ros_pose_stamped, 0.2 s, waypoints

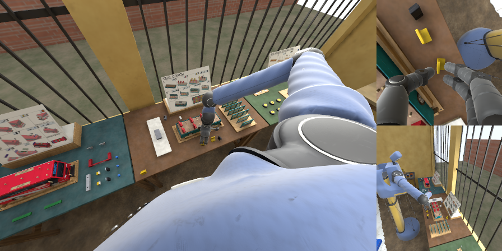R 448 -340 78, -5 3 -100, -80 59 5, 19, tips 0 -22 177, 15 20 178, -15 20 178. Base. Head -27 57. Camera 118 -41 919, 49 -25 -84, -46 -89 0
pose: {position: {x: 0.4478, y: -0.3396, z: 0.0776}, orientation: {x: 0.450, y: -0.893, z: -0.023, w: 0.015}}
gripper: {position: 0.0191}
thumb: {thumb_x: 0.0000, thumb_y: -0.0215, thumb_z: 0.1766}
index: {index_x: 0.0152, index_y: 0.0202, index_z: 0.1784}
middle: {middle_x: -0.0152, middle_y: 0.0200, middle_z: 0.1782}
base: {forward: 0.0000, left: 0.0000, turn_left: 0.000}
head: {pan: -0.478, tilt: 0.987}

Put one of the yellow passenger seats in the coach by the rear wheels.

pose: {position: {x: 0.4464, y: -0.3392, z: 0.0743}, orientation: {x: 0.456, y: -0.889, z: -0.024, w: 0.015}}
thumb: {thumb_x: 0.0000, thumb_y: -0.0217, thumb_z: 0.1766}
index: {index_x: 0.0152, index_y: 0.0194, index_z: 0.1783}
middle: {middle_x: -0.0152, middle_y: 0.0201, middle_z: 0.1782}
base: {forward: 0.0000, left: 0.0001, turn_left: 0.000}
